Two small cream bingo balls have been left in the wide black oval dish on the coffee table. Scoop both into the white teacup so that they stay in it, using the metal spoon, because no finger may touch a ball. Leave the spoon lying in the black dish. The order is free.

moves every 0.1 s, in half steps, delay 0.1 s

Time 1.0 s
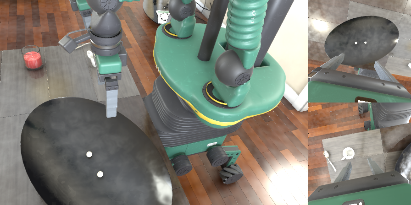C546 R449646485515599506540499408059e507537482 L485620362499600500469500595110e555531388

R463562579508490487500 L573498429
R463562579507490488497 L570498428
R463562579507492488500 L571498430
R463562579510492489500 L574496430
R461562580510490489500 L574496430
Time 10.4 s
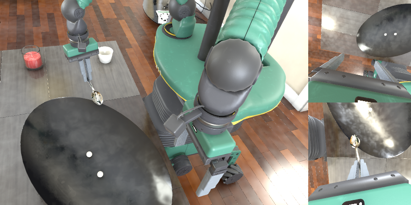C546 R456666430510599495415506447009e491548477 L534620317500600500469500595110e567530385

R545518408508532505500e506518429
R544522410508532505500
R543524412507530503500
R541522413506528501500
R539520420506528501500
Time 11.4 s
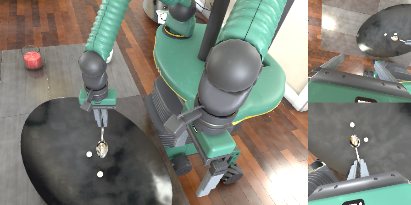C546 R476677386507600505400507497009e497562441 L534620317500600500469500595110e567530385

R509502485500506500500e491514494
R503498493
hold
hold
hold
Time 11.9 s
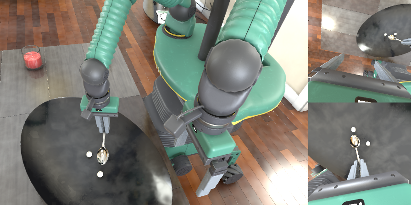C546 R478678382507600506400507502009e497565439 L534620317500600500469500595110e567530385

hold
hold
R499498503
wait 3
R502496503
Re485506510
Re473512517
Re469516518
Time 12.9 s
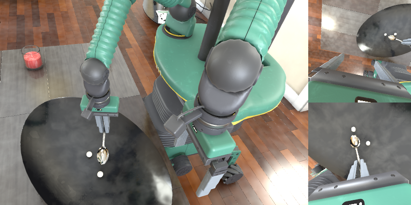C546 R478678382507600506400507501009e496566440 L534620317500600500469500595110e567530385

R500500500e475514514
R498508497499498503500e489512502
R497516495499498506500e502510489
R498524494499496506500
R496526493499496506500
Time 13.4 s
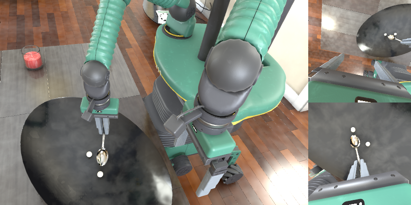C546 R478680382505600506400505501009e491569441 L534620317500600500469500595110e567530385

R498520489
R500512486
R501504480
R503498475
R504498473
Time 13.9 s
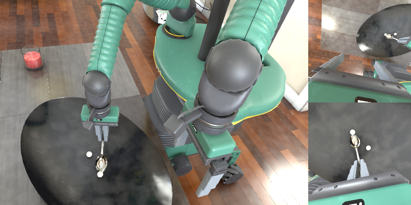C546 R477686378503600505400503499009e492573437 L534620317500600500469500595110e567530385

R501498473
R501498473
R501496476
R501496480e499520491
R501496487e495516496
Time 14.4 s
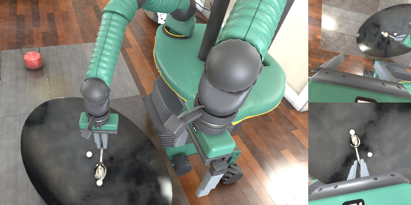C546 R478686371503600505400503499009e494578433 L534620317500600500469500595110e567530385

hold
hold
hold
R500496500
hold
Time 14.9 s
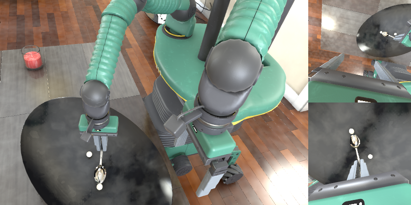C546 R478686369503600505400503499009e493580432 L534620317500600500469500595110e567530385

R501498502
Re491508504
Re482514509
R502496499
R504494495503500501500
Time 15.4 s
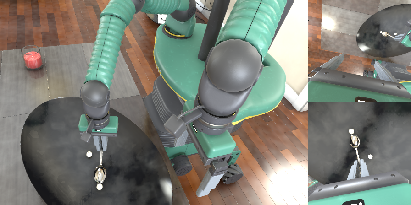C546 R478686369503600505400503499009e491582433 L534620317500600500469500595110e567530385

R508492490504500502500e504518488
R506494484
R502498482
R502500484497500499500
R502502489493500500500
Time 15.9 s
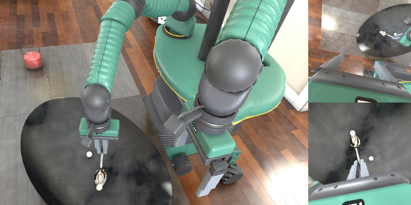C546 R479685365502600507400502499009e492586431 L534620317500600500469500595110e567530385

R502506499484500501500
R501506509477500501500
R500502514473500499500e479450545
R500494514472500497500e483450544
R502476513475500497500e493450538
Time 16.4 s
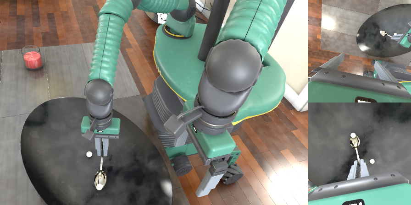C546 R479687365502600492400502499009e489579437 L534620317500600500469500595110e567530385

R500464512483500499500e502454532
R501464509490500499500e505466523
R500474507493498500500e504478514
Re502490506
R500494500499500498500
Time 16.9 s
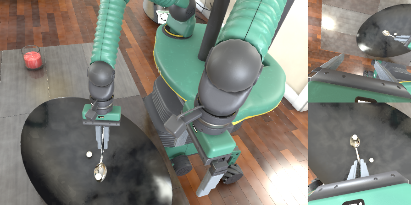C546 R479681367502597478400502498009e489567445 L534620317500600500469500595110e567530385

hold
R501496502
R501496504
R499494513
R498492523e508482509
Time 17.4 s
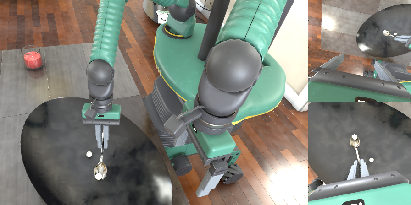C546 R479681368503597477400503498009e489567445 L534620317500600500469500595110e567530385

R497490540e513472516
R495486555e514464525
R493482574e516454535
R493480588500502500500e519450540
R489480598e515452552
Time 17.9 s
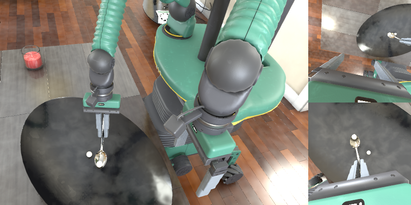C546 R477678379503597476400502498009e492559451 L534620317500600500469500595110e567530385

R490478602e507458562
R489478605e503464570
R491478604e505466573
R491478604500502500500e507470574
R491480604e513474575
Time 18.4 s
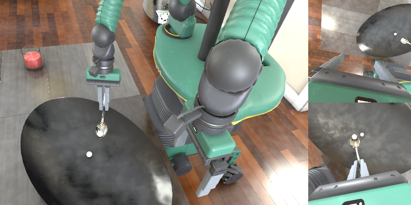C546 R475673406502597476400502499009e495547468 L534620317500600500469500595110e567530385

R489482605
R489484605501500497500
R489486605
R491490604
R489494605500502500500
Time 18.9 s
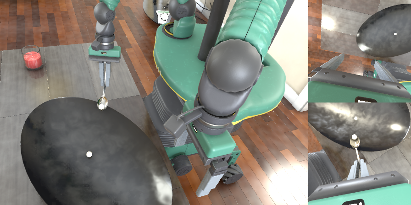C546 R472669434502597475400502500009e500541488 L534620317500600500469500595110e567530385

R489498605
R489500605e518498560
R489500605e517502558
R490502606e519504555
R491504604503502501500e518506550
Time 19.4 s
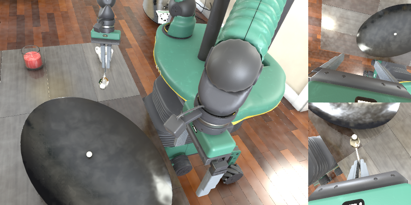C546 R469669461502597475400502501009e506539504 L534620317500600500469500595110e567530384

R491504604
R489502605504502499500
R489500605
R488498603507500500500
R490498602507500500500
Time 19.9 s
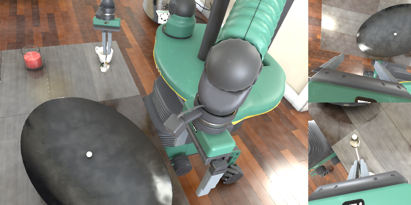C546 R466670489501597477400502502009e511541517 L534619317500600500469500595110e567530384

R490498602510502501500e511508528
R489496600510502501500
R488494599510502501500
R489494593510500501500
R491496589510500501500
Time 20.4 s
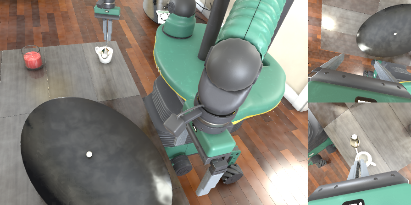C546 R463670516501599483400502503009e514544524 L534619317500600500469500595110e567530384

R494496578507502500500
R493496566507502500500
R496496553
R496496538504500499500e503508512
R499496524503500501500e504506509
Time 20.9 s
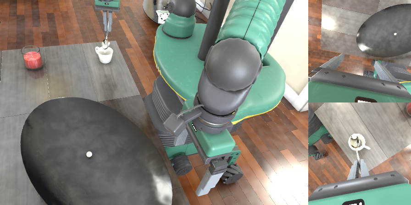C546 R461670536501599489400502504009e514546529 L534619317500600500469500595110e567530384

R498496516503500501500e502502503
hold
hold
hold
R502496499
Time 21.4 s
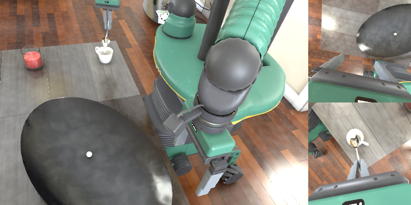C546 R461670540501600491400502504009e514547530 L534619317500600500469500595110e567530385

hold
R502496496
hold
hold
hold
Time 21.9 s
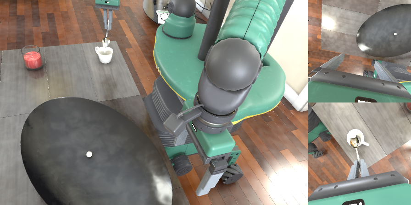C546 R461670539501600491400502504009e514547530 L534619317500600500469500595110e567530385

R501496497506500501500
R501498494511500502500
R503500491520498501500
R503500486526498500500
R501498483531500499500
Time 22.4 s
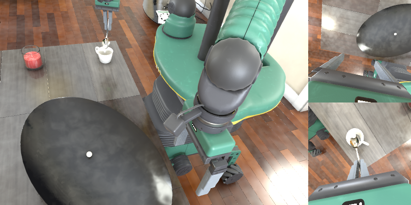C546 R461670538501600499400501504009e513545525 L534619317500600500469500595110e567530385

R501498483532500501500
R501494483532500501500
R500492481531500499500
R501488480532500498500
R501486480531500499500
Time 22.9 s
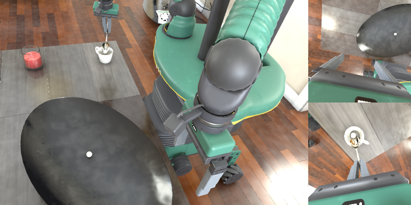C546 R461670534501596527400500503009e506541508 L534619317500600500469500595110e567530385

R501488483524500501500
R501492490516500499500
R501494494507500500500
R502496499503500501500
hold
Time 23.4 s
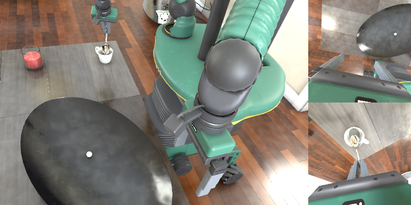C546 R461668530501590544400500503009e502541499 L534620317500600500469500595110e567530385

hold
hold
hold
hold
R499498503
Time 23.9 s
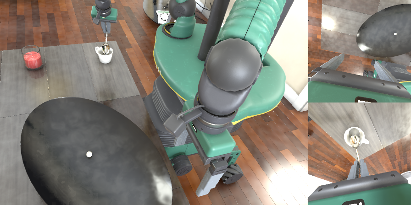C546 R461668530501589545400499503009e502541499 L534619317500600500469500595110e567530385

hold
hold
hold
hold
hold
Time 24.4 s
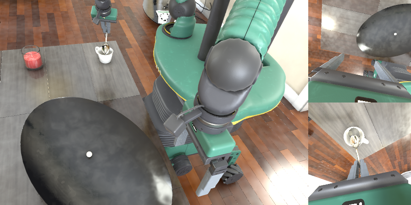C546 R461668530501589545400499503009e501541499 L534619317500600500469500595110e567530385

hold
R501492502497500499500
R501484504496500501500
R502474506491500501500
R501470502488498500500
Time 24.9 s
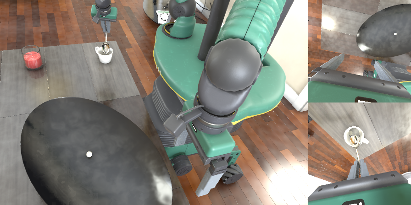C546 R460667531501590543400499503009e503540499 L534619317500600500469500595110e567530385

R497468485487494499500
R496470464487492499500
R493478438488488500500
R492488417490486499500e511492488
R491492406492484498500e503496486
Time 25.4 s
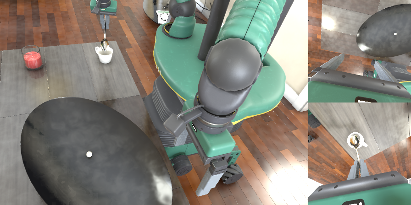C546 R459660524498594534400499497009e511536499 L534619317500600500469500595110e567530385

R491496401493482500500e498498482
R490496397493482500500
R489496395492482498500
R489496395492482498500
R487496396492482498500
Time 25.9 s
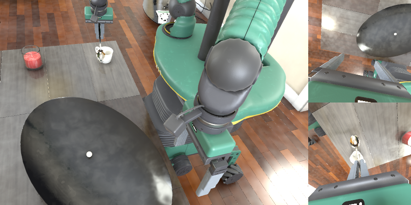C546 R456659497495596527402500481009e510535493 L534620317500600500469500595110e567530385

R487496396492484498500
R489496395492482498500
R489496395492482498500e470516484
R488496393493482497500e465520482
R486498394493482497500e463522476
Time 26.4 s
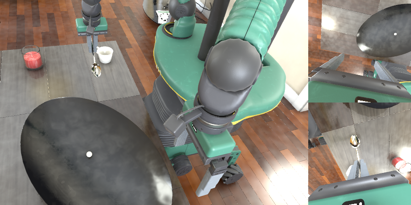C546 R453659469493598520406500465009e504538488 L534620317500600500469500595110e567530385

R488498393492482498500e463524472
R488500393492484498500e462528470
R489506395492484498500e460532464
R488514398493482497500e457538459
R488522398494482499500e456546455
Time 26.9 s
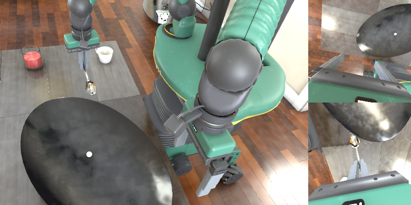C546 R449659440493599513413500451009e494545480 L534620317500600500469500595110e567530385

R488530401494484499500
R489536402493484497500
R488540405492484498500
R489540409493486500500
R490538416494486499500
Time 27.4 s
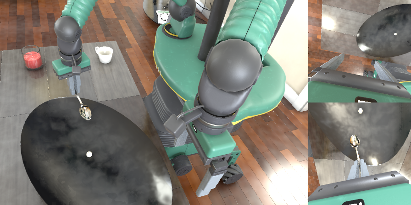C546 R446668413495600508421501438009e483560466 L534620317500600500469500595110e567530385

R491534424494488499500
R493526438494490499500e486552464
R493518452496492501500e489544472
R495512470497494499500
R497506481
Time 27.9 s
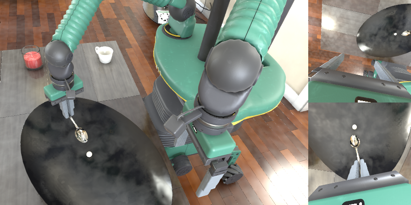C546 R444677394496600505428501431009e479574454 L534620317500600500469500595110e567530385

R499500491498498501500
hold
hold
hold
hold
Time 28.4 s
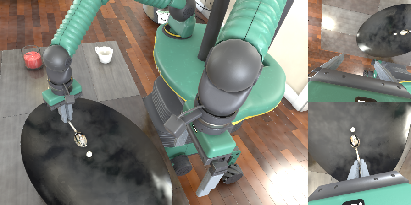C546 R444678391496600504429500429009e479577452 L534620317500600500469500595110e567530385

hold
R503506501
R505516497
R508524495502502499500
R508524495
R510518493
R512512490
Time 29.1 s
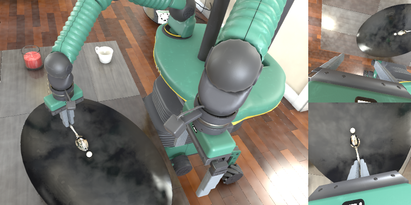C546 R445683390497600505429501430009e478580450 L534620317500600500469500595110e567530385

R517504486
R520498482
R521496481
R521496481
R521498481
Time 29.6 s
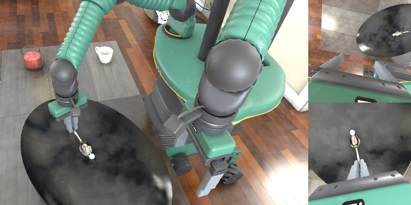C546 R449685386497600505429501430009e480581446 L534620317500600500469500595110e567530385

R521498481
R521496481
R521496481
R521498481
R520498482
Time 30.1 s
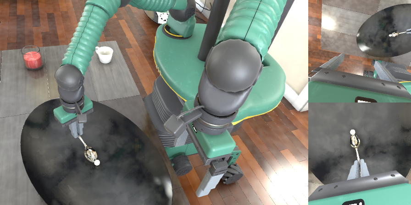C546 R454685381497600505429501430009e483582443 L534620317500600500469500595110e567530385

R521496481
R521496481
R521496481
R521498481e507510486
R521496481e505510490
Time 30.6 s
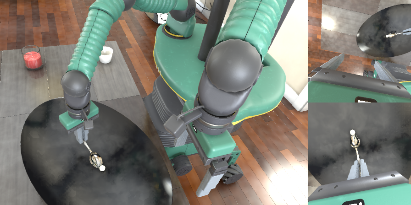C546 R460685375497600505429501430009e485583439 L534620317500600500469500595110e567530385

R521496481
R521496481
R521498481
R521498481
R521496481
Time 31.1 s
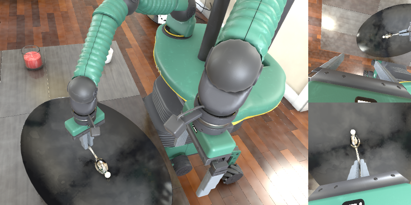C546 R466685370497600505429501430009e488584435 L534620317500600500469500595110e567530385

R520496482
R520496482
R516496485
R512496490
R507498496
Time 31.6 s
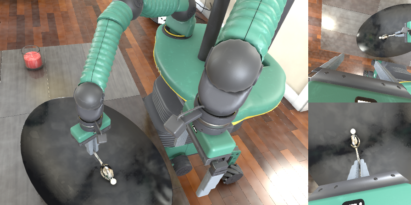C546 R471685365497600505429501430009e491586431 L534620317500600500469500595110e567530385

hold
hold
hold
hold
R501496502
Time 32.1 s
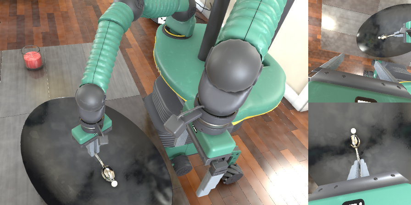C546 R471686364497600505429501430009e491586431 L534620317500600500469500595110e567530385

hold
Re491512504
Re484518508
R500496500
R502496496501500502500
R506496491
